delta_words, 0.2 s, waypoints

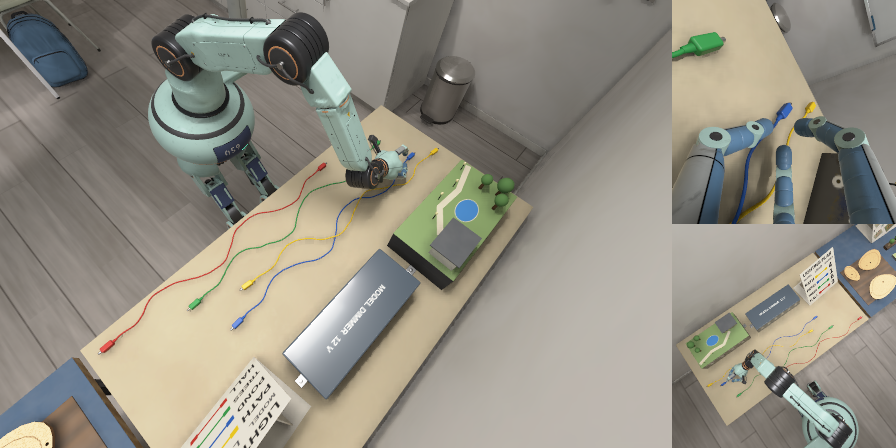R 263 833 668, 59 50 63, 80 -44 -41, 26, tips 0 -22 147, 18 10 146, -18 10 146. Base. Camera 880, 5 89 45, 100 -6 0

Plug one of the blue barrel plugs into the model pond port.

R right 35 down 14 away 33 tipaway 0 close 1t500500500i500500500m500500500 B500500500
